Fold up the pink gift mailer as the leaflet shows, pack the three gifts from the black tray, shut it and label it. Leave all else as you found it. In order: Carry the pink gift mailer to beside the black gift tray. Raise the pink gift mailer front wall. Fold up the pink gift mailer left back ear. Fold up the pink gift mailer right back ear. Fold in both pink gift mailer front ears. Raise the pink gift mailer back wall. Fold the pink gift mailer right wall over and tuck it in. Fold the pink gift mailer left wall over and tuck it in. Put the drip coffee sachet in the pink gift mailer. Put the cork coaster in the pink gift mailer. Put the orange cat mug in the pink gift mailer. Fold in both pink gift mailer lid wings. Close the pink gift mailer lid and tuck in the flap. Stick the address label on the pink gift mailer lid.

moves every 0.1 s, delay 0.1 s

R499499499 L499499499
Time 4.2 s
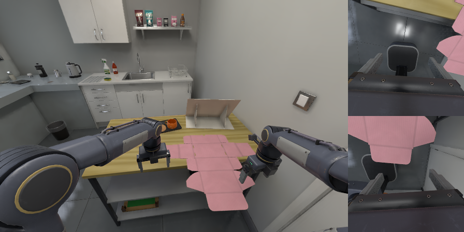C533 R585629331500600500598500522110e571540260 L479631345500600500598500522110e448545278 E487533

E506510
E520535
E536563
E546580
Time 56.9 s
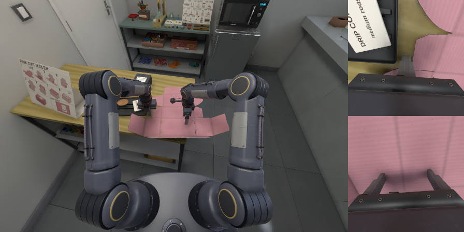C554 R521678376500600500499500600100e560572328 L460679382500600499600500502000e446567326 E500554

L513499500
L511499499
L510497499
L510493499
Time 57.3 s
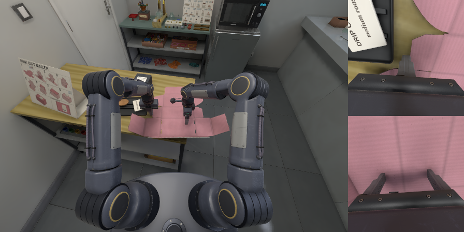C554 R521678376501600500499500600100e561572328 L463679382499600500600501502000e449567326 E500554

L511488499
L514483499
L516480499
L521479499
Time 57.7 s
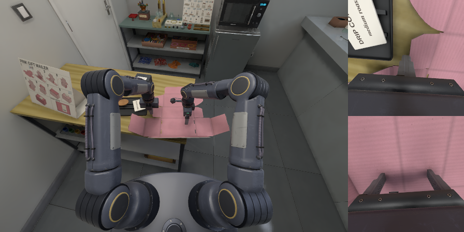C554 R521678376500600500499500600100e561572328 L464675382498600500600502502000e449565324 E500554

L526482500
L530487500
L532494500
L523502499
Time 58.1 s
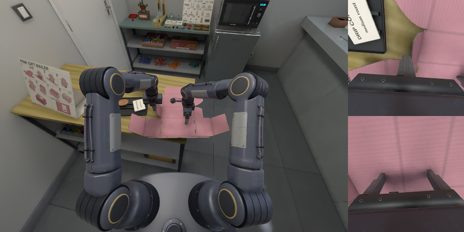C554 R521678377500600500499500600100e561572329 L472666382499600500600501502000e453562322 E500554

L516505499
L517508499
L521509500
L520513500
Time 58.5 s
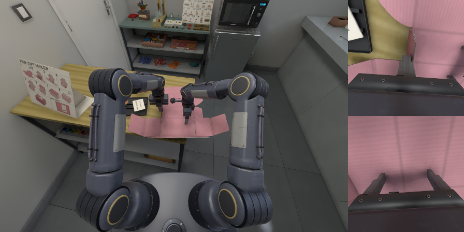C554 R520678376500600500499500600100e560572328 L480668382500600500600500502000e457563323 E500554

L516517500
L510522500
L503523500
L499515499
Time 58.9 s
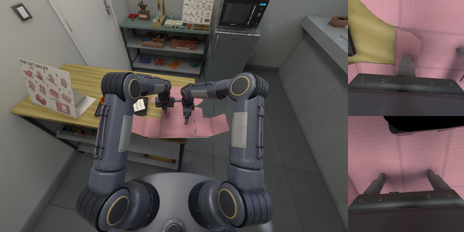C554 R520678376500600500499500600100e560572328 L487675382500600500600500502000e462569326 E500554

hold
hold
R513493504500499500460
R525480508500501500460 L498509499500500501500
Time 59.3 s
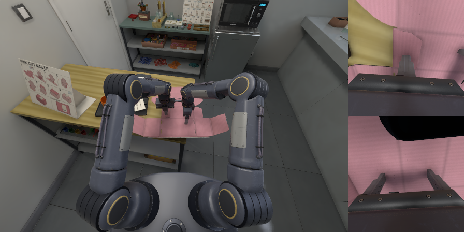C554 R521678377500600500499500600100e561572329 L488677383501600500600499502000e462570327 E500554

R527477509501511500460
R521484505500522500460
R519492504500528500460
R519495504500530500460
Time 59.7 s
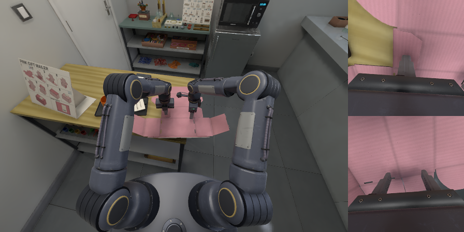C554 R531671380500600500521500598058e566567325 L487677382501600500600499502000e462569326 E500554

R519495503500529500460
R520496503500530500464
R520497503500530500500
R519497503500530500500
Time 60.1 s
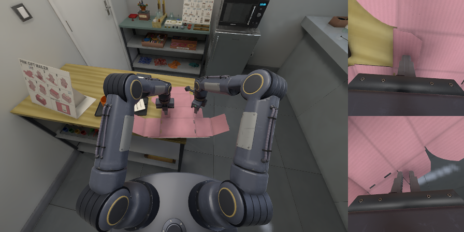C554 R540669381500600500562500579000e567565323 L487677382501600500600499502000e462569326 E500554

R517497503500530500500
R517499502500530500500
R517504502500530500500
R519508502500530500500
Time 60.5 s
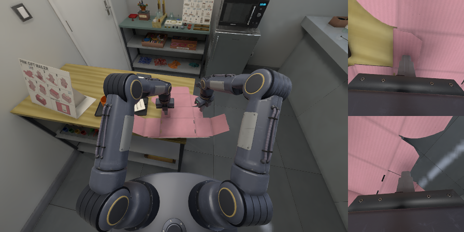C554 R548669383499600500590500544000e567564322 L487677382501600500600499502000e462569326 E500554

R518513501500530500500
R515516500500528499500
R508511499500517499500
R503503499500506500500
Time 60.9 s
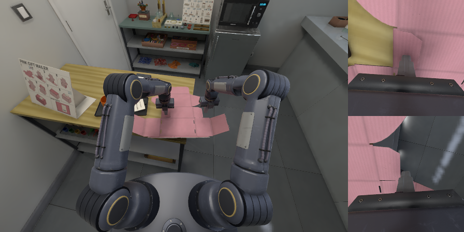C554 R554674383500600500600500507000e567566324 L487677382501600500600499502000e462569326 E500554

R500500499
hold
hold
hold
hold
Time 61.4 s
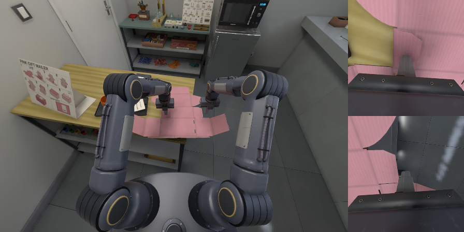C554 R555675383500600500600500502000e567566324 L487677382501600500600499502000e462569326 E500554

R499500500
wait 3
R499509499
R497517498
R495514498
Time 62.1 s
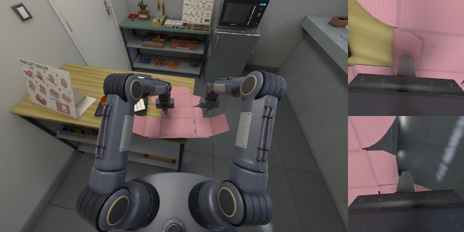C554 R555677383500600500600500502000e567567325 L487677382501600500600499502000e462569327 E500554

R493504499
R490499499
R488498499
R491497500
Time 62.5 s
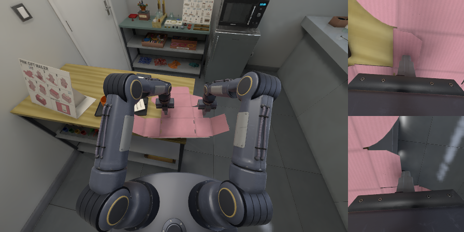C554 R552680383501600500600499501000e564569326 L487677382500600500600500502000e462569326 E500554

R491495500500500501500
R491492500
R490488500
R487483500e502493495
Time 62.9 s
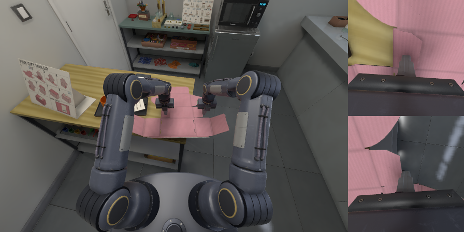C554 R551677383501600500600499501000e563567325 L487677382500600500600500502000e462569326 E500554

R485479500
R480478500
R475481500
R471486500
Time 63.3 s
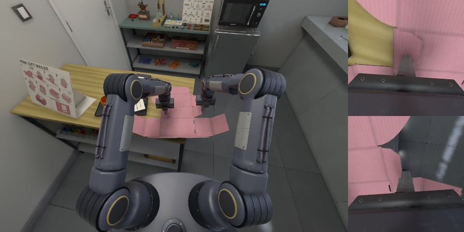C554 R546668383501600500600499501000e562563323 L487677383500600500600500502000e462570327 E500554

R470493500
R478500499
R484505499
R483509499
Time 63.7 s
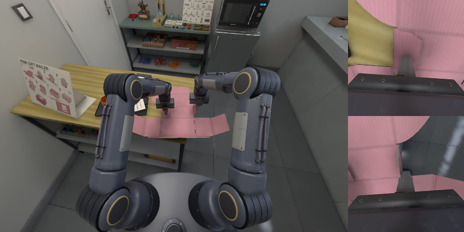C554 R536667383500600500600500501000e558563323 L488677382501600500600499502000e462569327 E500554

R478510500
R479513499
R483517499
R489521499
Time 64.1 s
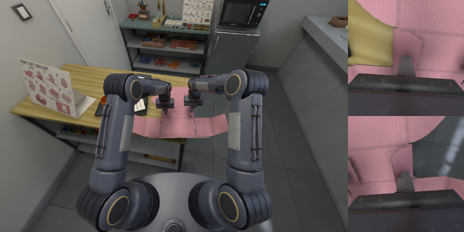C554 R528673383500600500600500501000e552566326 L488677382501600500600499502000e462569326 E500554

R494522500
R499514500
hold
hold
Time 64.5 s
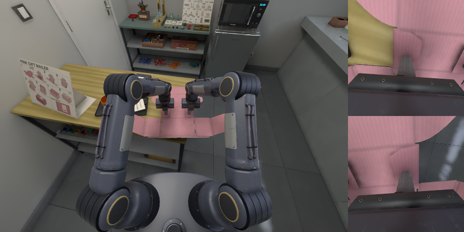C554 R527677383500600500600500501000e551569328 L487677383501600500600499502000e462570327 E500554

hold
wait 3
R503496500 L497497499
R507485500 L494485498
R515477499 L486477498
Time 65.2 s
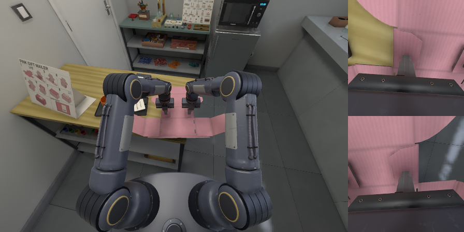C554 R528674382500600499600500501000e552567325 L486675382500600500600500502000e461568324 E500554

R520476497 L480475497
R523481498 L476481498500501500500
R522483498 L477483498
R515472493 L485472492
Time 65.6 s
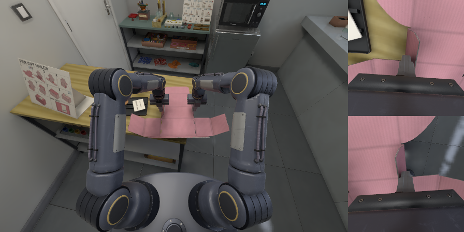C554 R536667382500600500600500501000e557563322 L478667381500600500600500501000e457563322 E500554

R507459485501500500540 L494459484501500500540
R505459474503500500500 L495459473503500500500
R509469465505500500500 L491469465505500501500
R512477459506500500500 L488477459506500501500
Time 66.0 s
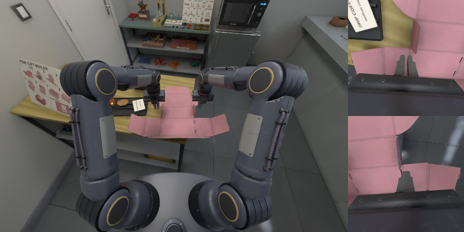C554 R541650372500600504600500501000e563548308 L474650371500600504600500501021e450548308 E500554

R514480456507500500500 L487480455507500500500
R515481453508500500500 L486481453508500500500
R515482453508501500500 L486482453508499500500
R512487458507504501500 L489488457507496499500
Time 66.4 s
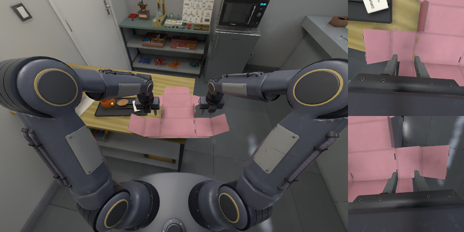C554 R547642353499599516600500501040e571536286 L468642352500599516600500501040e442535287 E500554

R508493464506508503500 L492494463506491497500
R504500474505517506500 L495499474505483494500
R501503482504525508500 L498503483505476491500
R500505487504528510500 L500505487504472490500
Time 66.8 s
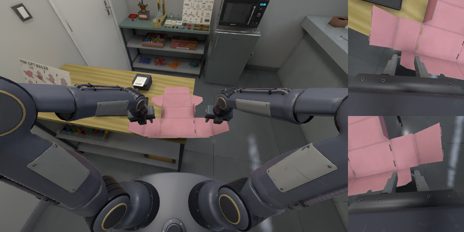C554 R549641342497597525597509478040e574533272 L466641341503597525597491524040e437532275 E500554

R499506488504529511500 L502506487504471490500
R499507487504529511500 L502507487504471490500
R498508487504529510500 L501508487504471489500
R498508487504528510500 L501508488504471489500
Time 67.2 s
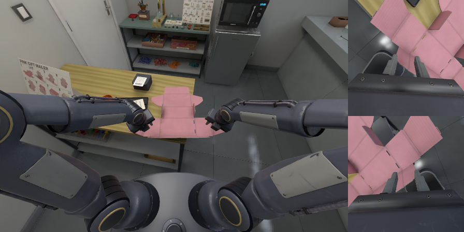C554 R549644337494594533576525441040e575533268 L467644335505594533575475561040e438531270 E500554

R499508487504529511500 L501508487504471490500
R500507487504529511500 L501508487504472490500
R499507488504528510500 L501507488505472490500
R499507490504526510500e486496500 L500507490504473491500
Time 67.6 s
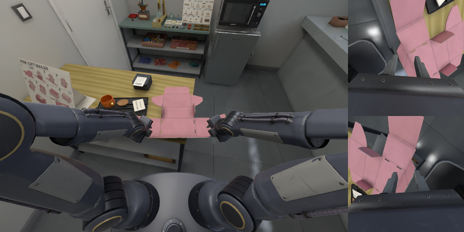C554 R549647332495591540545538419040e574532266 L467647331504592540544462582040e444530268 E500554

R500506492503526510500e475495501 L500506492504475491500
R497513492500520508500e449493510 L500506495503481493500
R496518492498512504500e414497518 L500507497502488496500
R500509498501508502500e391506510 L499509499501493497500
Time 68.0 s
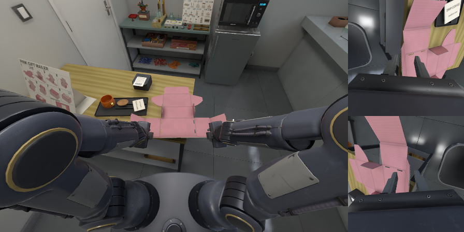C554 R547652329497590543513543411040e561530268 L467650328501589545511455589040e460529264 E500554

R503499503504507501500e410513501 L499509499501495497500
R502499503504506501500 L500508498501495498500
R501505501502505502500e474510511 L501508498501494498500
R501506500501504502500e487506511 L501506499
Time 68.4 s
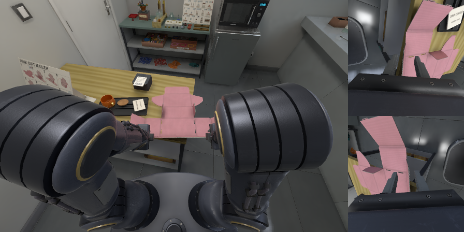C554 R548654329499588547503547412040e525534272 L467654328500588547500453588040e473532267 E500554

Re495503505
R500500499 L500500499500500500500
hold
hold
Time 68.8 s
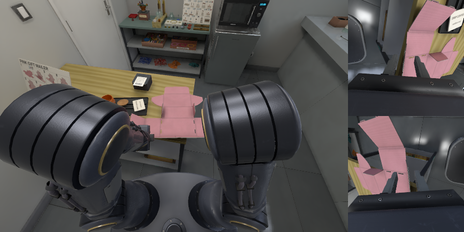C554 R548655329499588547501547412040e523535273 L467655328500588547499453588040e474533268 E500554

hold
hold
R500500498
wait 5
Le495499502
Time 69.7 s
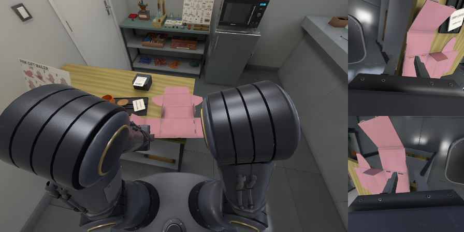C554 R548655329499588547501547412040e523535273 L467655328500588547499453588040e474533268 E500554

hold
Le494499502
hold
R500503500501500500500 L500503500501500500500e499501507
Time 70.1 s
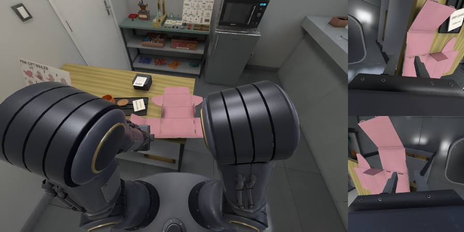C554 R548655329499588547501547412040e523535273 L467655328499588547499453588040e472532269 E500554

R501512502503500500500 L500512503504500500500
R502518504505500500500 L499518505505500500500
R502512504 L500513503e510509522
Le495501510
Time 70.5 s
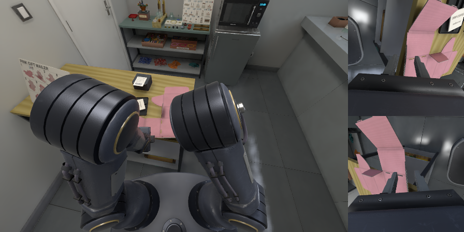C554 R549660330499586550501550414040e511544282 L467660330499586551499449586040e477535276 E500554

R500501499501500500460 L500500499500500500460
R500505502 L500505502e497503513
R500508505e498508513 L500508505e499506517
R500505503 L500505503e499504511
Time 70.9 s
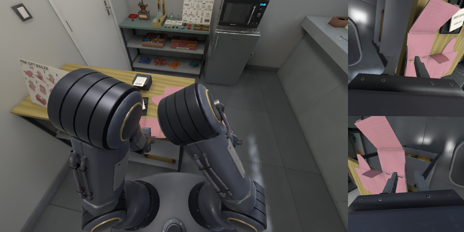C554 R549662331500586552501552414040e508548286 L467662330499586551499449586040e476536281 E500554

R500501500 Le500501504
L500499498
hold
hold
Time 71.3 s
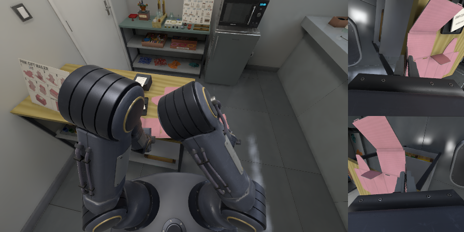C554 R549664332500586552501552414002e508549288 L467664331499586551499449586002e476537284 E500554

R499499501498498499500 L500500501499502501500
R499497506493491496500 L501497506494509504500
R498496510489485493500 L501495512489515508500
R498495512490484493500e544477494 L501495512489516508500
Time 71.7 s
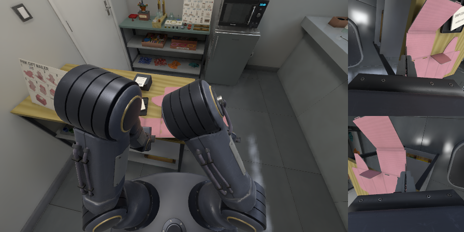C554 R549663334500589546510546412002e517542287 L467663334499589546508454588002e472536283 E500554

R498497509493487495500 L502497509493512505500
R498499506496490497500 L502499506496509503500
R497500505498491498500e488506504 L502500504497508503500
R497500504497492498500e466516504 L502500504497508502500
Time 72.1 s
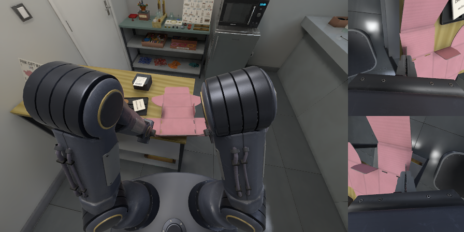C554 R549661338500592538526537411001e525538285 L468661337499592538524463590002e468535283 E500554

R498503503496492498500e443533507 L502501504497508502500
R498503503497492498500e423555508 L502501504497508502500
R497500505498491497500e424567507 L503501504497508502500
R497500505497491497500e448556507 L503501505496508502500
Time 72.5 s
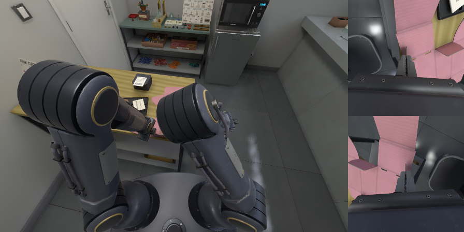C554 R548660340498594534537532413002e496558287 L468660339499594534536468588002e465535284 E500554

R497501505497493497500e468541505 L503501505496507502500
R498501504498493497500e482525503 L503501504497507502500
R498501503498493496500e491513501 L503501504497507502500
R498501503498493496500 L503501504497508502500
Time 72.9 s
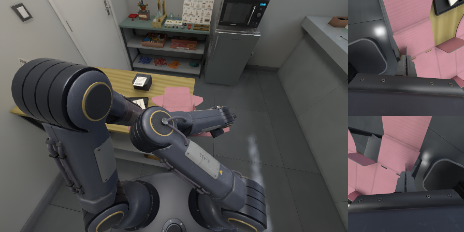C554 R547659342498596529548527416001e488569290 L469660341500595530546474585002e462535286 E500554

R498501504498493496500 L502501504497507502500
R497501506497489496500 L504501506496511503500
R491502514492474493500 L509501515491527506500
R485502521487458490500e502509513 L515502522486543508500
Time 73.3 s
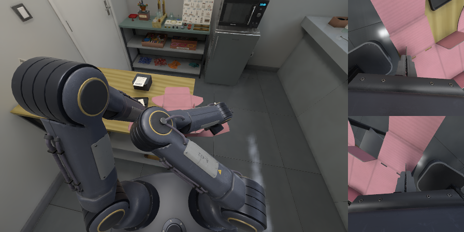C554 R546659345498597523562519424001e489570292 L470659344500597524561481577002e457537292 E500554

R480505521487449491500e503509514 L520504522485550507500
R477505517490446494500e504505510 L524505518488553505500
R477504509496445496500e504494499 L525504509494554503500
R475502501500443498500e505483489 L527502502499557502500
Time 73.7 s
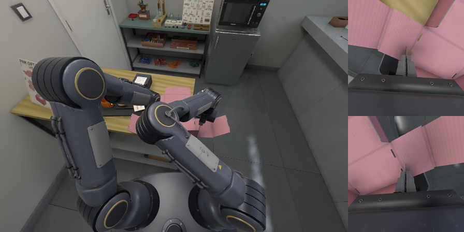C554 R539660352499600503597501475001e491571296 L477660351500600504596499527002e452543302 E500554

R477501494502443499500 L526502495501556502500
R479502490502444499500 L524502490501555502500
R482502485501444499500 L522503485500556502500
R486502482501445499500 L518503482500554501500
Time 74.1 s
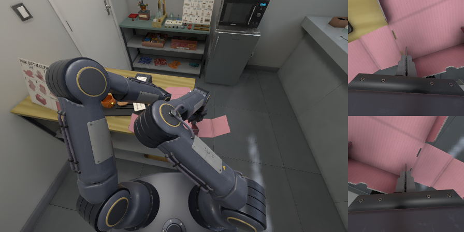C554 R527660350501600502578498563002e493562288 L489660350499600504578503438002e450547308 E500554

R492502482501452499500 L513503483500546501500
R497502485501461500500 L509503485500538501500
R501502492500479501500 L504502491500521501500
R503502497500491501500 L502502496500508500500
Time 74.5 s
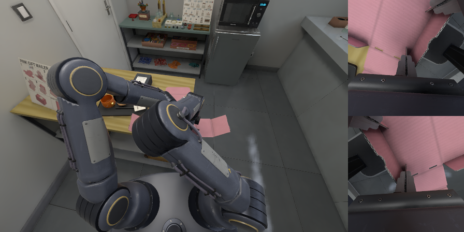C554 R523660344501600503531497595002e496557284 L493660344500600504532504405002e448547309 E500554

hold
hold
R503501499 L500502498
R503500498 L500501496
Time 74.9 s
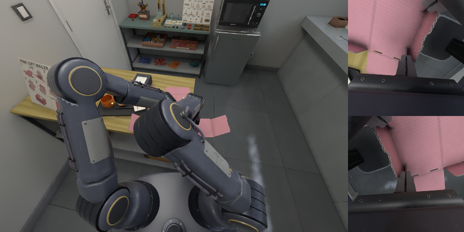C554 R522660343500600503524497597002e496556284 L494660343499600503527503404002e448548308 E500554

R502500497 L499501495
R502500496 L499500495
R501500495 L498500495
R501500495 L498500495
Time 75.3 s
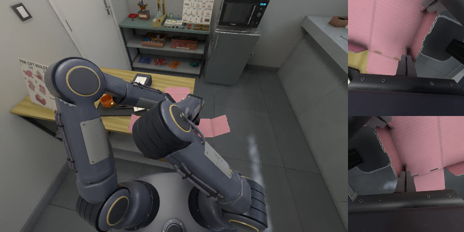C554 R522660342501600504524496597001e496555282 L493660342500600504527504404002e448547307 E500554

R501500495 L497500495
R500500496 L497500495
R500500496 L497500495
R501500496
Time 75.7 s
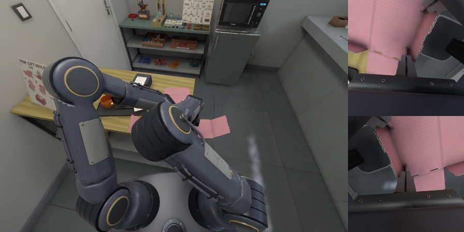C554 R521660340501600503524496597001e496555281 L493660340500600504527504404002e447546306 E500554

R501500495500500501500 L498500496
R501500495 L498500495499503500500
R500500495 L497500495
R500500496 L497500495
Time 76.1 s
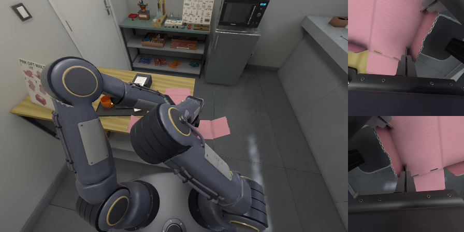C554 R521660339500600503525497597001e495555280 L492660339500600504526504404002e447546306 E500554

R500500496 L497500495
R501500496 L498500495
R501500496 L498500495
R500500496 L497500495
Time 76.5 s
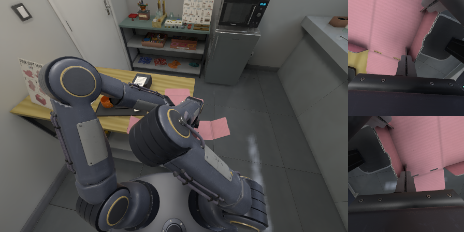C554 R521660338501600504525496597001e495555279 L492660338500600504526504404002e447546305 E500554

R500500496 L497500495
R501500497500502501500 L497500497500499500500
R504499504500519501500 L494500504500483499500
R508499511500538502500 L489500511499464499500
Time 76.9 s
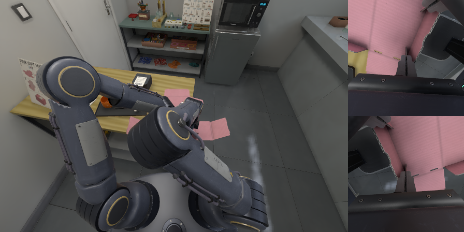C554 R520660337501600504529496596001e495555278 L491660337500600504530504405002e446545305 E500554

R514499515500549503500 L484500514499451498500
R518499514500554502500 L480500513500446498500
R521499510500553502500 L477500509500447499500
R521500506500550502500 L476500505500450499500
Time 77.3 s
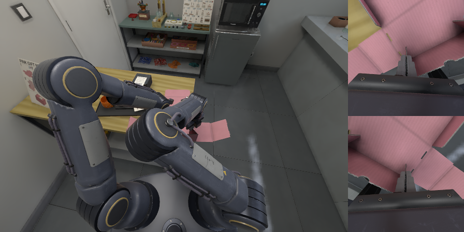C554 R526660343500600503585498552001e490562282 L485660344500600504586502448002e448544303 E500554

R519500503501543501500 L479500502500458499500
R515500501500531501500 L484500500500469499500
R508500500500517501500 L491500499499483500500
hold
